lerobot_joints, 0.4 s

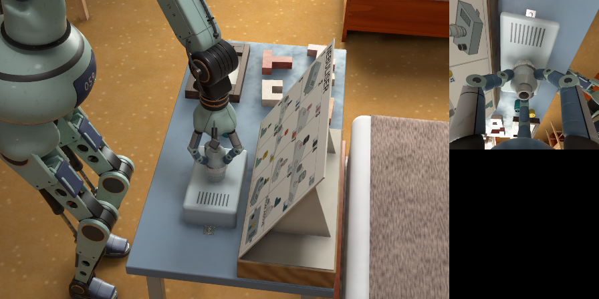R joints 28 39 96 5 39 167, 451 -253 131, 0 0 -100, -94 33 0, 38, tips 0 -28 145, 24 13 145, -22 14 145. Torso joints 288. Base. Camera 690 -1359 1237, -14 71 -69, 98 18 -1
{"j1.pos": 28.3, "j2.pos": 39.3, "j3.pos": 96.2, "j4.pos": 5.5, "j5.pos": 38.7, "j6.pos": 166.8, "grip.pos": 27, "thumb_x.pos": 0.0, "thumb_y.pos": -27.7, "thumb_z.pos": 145.1, "index_x.pos": 23.8, "index_y.pos": 13.2, "index_z.pos": 145.4, "middle_x.pos": -22.3, "middle_y.pos": 13.6, "middle_z.pos": 145.3, "t1.pos": 287.7, "forward.pos": 0.0, "left.pos": 0.0, "turn_left.pos": 0.0}

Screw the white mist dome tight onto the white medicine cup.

{"j1.pos": 28.3, "j2.pos": 39.4, "j3.pos": 96.0, "j4.pos": 5.3, "j5.pos": 38.7, "j6.pos": 149.1, "grip.pos": 29, "thumb_x.pos": 0.0, "thumb_y.pos": -28.6, "thumb_z.pos": 145.1, "index_x.pos": 24.8, "index_y.pos": 14.8, "index_z.pos": 145.4, "middle_x.pos": -23.3, "middle_y.pos": 13.7, "middle_z.pos": 145.0, "t1.pos": 287.6, "forward.pos": 0.0, "left.pos": 0.0, "turn_left.pos": 0.0}
